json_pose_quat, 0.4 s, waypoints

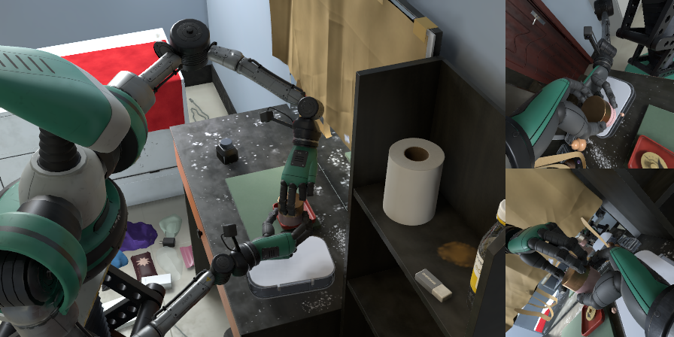R 450 248 138, 19 98 1, 98 -19 1, 53, tips 15 11 125, 23 79 125, 7 79 124, -10 43 56, -22 42 51. L 454 254 176, 0 0 -100, 19 98 0, 50, tips 24 -13 125, 23 -80 126, 4 -76 125, -10 -42 56, -22 -42 51. Camera 560 -886 1181, -13 77 -62, 99 14 -4
{"right": {"position": [0.450, 0.248, 0.138], "rotation": [0.450, -0.542, -0.449, -0.550], "gripper": 0.053, "thumb": [0.015, 0.011, 0.125], "index": [0.023, 0.079, 0.125], "middle": [0.007, 0.079, 0.124], "ring": [-0.010, 0.043, 0.056], "little": [-0.022, 0.042, 0.051]}, "left": {"position": [0.454, 0.254, 0.176], "rotation": [0.002, 0.095, 0.996, -0.002], "gripper": 0.050, "thumb": [0.024, -0.013, 0.125], "index": [0.023, -0.080, 0.126], "middle": [0.004, -0.076, 0.125], "ring": [-0.010, -0.042, 0.056], "little": [-0.022, -0.042, 0.051]}}

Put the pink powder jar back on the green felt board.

{"right": {"position": [0.450, 0.248, 0.137], "rotation": [0.454, -0.541, -0.454, -0.544], "gripper": 0.039, "thumb": [0.016, 0.017, 0.124], "index": [0.023, 0.076, 0.125], "middle": [0.007, 0.077, 0.124], "little": [-0.021, 0.042, 0.051]}, "left": {"position": [0.451, 0.255, 0.176], "rotation": [0.001, 0.106, 0.994, 0.000], "gripper": 0.036, "thumb": [0.007, -0.054, 0.112], "index": [0.022, -0.058, 0.122], "middle": [0.006, -0.060, 0.120], "ring": [-0.011, -0.042, 0.057], "little": [-0.021, -0.041, 0.051]}}
